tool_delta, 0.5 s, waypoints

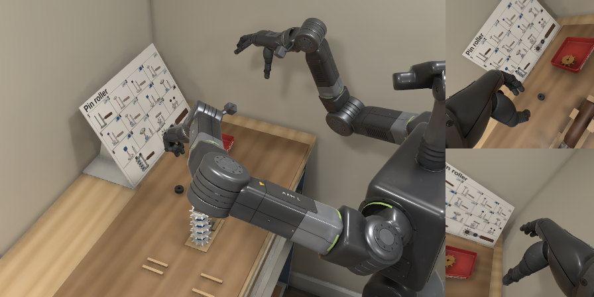R 98 769 1323, -30 92 24, -72 -38 57, 96, tips 15 -12 123, 21 106 124, 4 106 125, -13 107 122, -28 104 102. L -91 913 1061, 0 100 0, 65 0 -76, 40, tips 15 -19 124, 24 -74 126, 6 -74 125, -10 -40 66, -21 -39 59. Base. Camera 1100, 1 64 77, 100 -1 0

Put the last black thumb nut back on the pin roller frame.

R500500500t500500500i500500500r500500500 L505457527501500457500t501500500i500500500m500499500l500500500 B500500500
